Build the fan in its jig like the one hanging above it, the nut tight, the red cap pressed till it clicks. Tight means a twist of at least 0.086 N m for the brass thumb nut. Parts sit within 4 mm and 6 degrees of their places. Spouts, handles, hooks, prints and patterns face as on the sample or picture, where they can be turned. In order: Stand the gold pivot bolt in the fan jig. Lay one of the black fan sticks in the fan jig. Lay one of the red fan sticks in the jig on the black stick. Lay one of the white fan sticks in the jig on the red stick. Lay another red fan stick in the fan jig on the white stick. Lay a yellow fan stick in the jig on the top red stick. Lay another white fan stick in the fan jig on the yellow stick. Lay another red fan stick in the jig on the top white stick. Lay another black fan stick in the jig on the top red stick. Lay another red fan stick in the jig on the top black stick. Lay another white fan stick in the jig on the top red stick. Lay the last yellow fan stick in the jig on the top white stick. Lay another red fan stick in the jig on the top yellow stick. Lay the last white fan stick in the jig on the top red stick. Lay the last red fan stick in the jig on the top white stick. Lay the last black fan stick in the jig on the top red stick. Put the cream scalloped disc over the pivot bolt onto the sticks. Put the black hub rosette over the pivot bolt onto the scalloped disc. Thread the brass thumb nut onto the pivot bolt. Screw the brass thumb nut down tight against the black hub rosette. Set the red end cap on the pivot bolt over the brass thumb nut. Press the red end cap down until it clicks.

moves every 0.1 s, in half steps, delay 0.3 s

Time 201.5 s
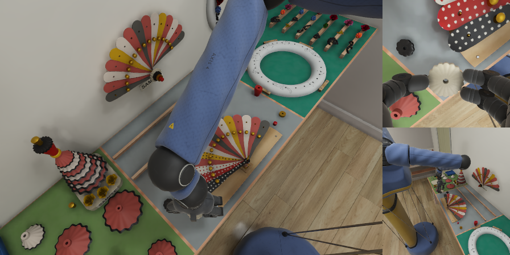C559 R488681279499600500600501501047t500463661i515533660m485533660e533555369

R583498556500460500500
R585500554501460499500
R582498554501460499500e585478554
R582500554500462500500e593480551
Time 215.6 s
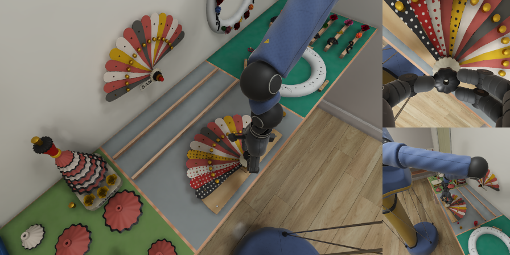C559 R536680322500600499508501600030t500472659i515525660m485525660e590541402

R499532499
R500528497
R500518497
R500508497
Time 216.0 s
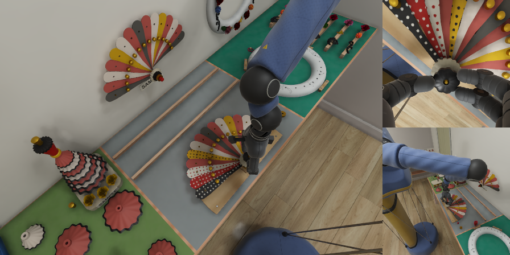C559 R536684323500600499508501600030t500472659i515525660m485525660e591545401

hold
hold
hold
Rt500503498i500498499m500498499
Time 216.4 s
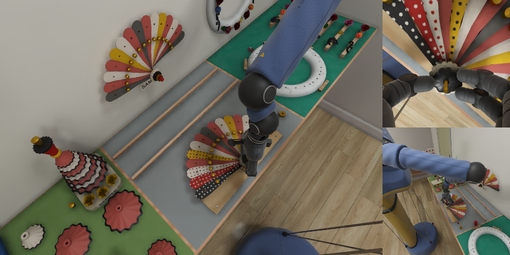C559 R536689323500600499508501600030t500472659i515525660m485525660e591548400

Rt500501500i500499500m500499500
Rt500499500i500501500m500501500
Rt500498500i500502500m500502500
Rt500496500i500504500m500504500
hold
Rt500499500m500503500
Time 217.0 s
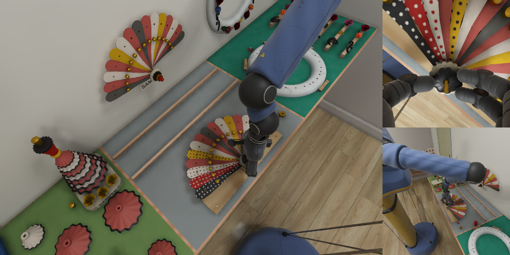C559 R536689323499600499508501600031t500472659i515525660m485525660e591548400

hold
Rt500501500
hold
R500496497
R500486497
R500472497
R500446497
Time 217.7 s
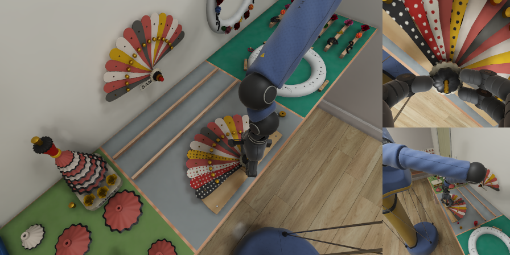C559 R536689323499600499508501600037t500469659i515529660m485529661e591548400

R503426503500502500500e513446513
R520428523500516500500
R539444545500532500500
R559468565499548499500
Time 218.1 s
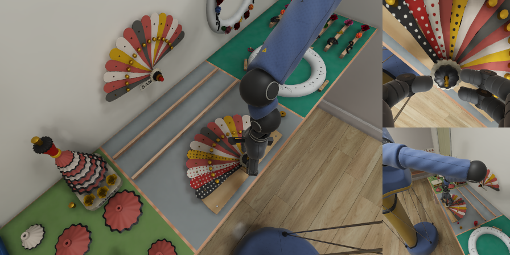C559 R536683323499600499508501600037t500469659i515529660m485529661e591545401

R569488578500556497500
R572498584501558499500e633482509
R567498582501558499500e631480505
R566498581501558499500e630484498
